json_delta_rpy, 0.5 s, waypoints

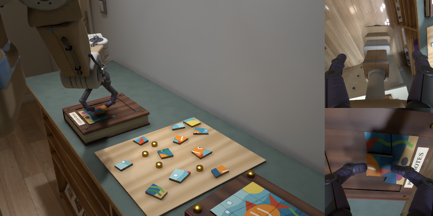R 465 -366 70, 0 0 -100, -34 94 0, 41, tips 0 -29 131, 0 29 131. L 282 -31 330, 0 0 -100, 0 -100 0, 126, tips 0 75 146, 0 -74 147. Base. Camera -551 -323 551, 87 -23 -44, -27 -96 -3

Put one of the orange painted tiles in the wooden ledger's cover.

{"right": {"position": {"x": 3.3, "y": -0.6, "z": -7.2}, "rotation": {"roll": -0.3, "pitch": 1.7, "yaw": 0.0}, "grip": 0.21, "thumb": {"thumb_x": 0.0, "thumb_y": 9.0, "thumb_z": -4.0}, "index": {"index_x": 0.0, "index_y": -14.0, "index_z": -6.0}}, "left": {"position": {"x": 0.3, "y": 0.1, "z": -0.1}, "rotation": {"roll": -0.1, "pitch": 0.0, "yaw": 0.0}}, "base": {"forward": -0.1, "left": -0.3, "turn_left": 0.0}}
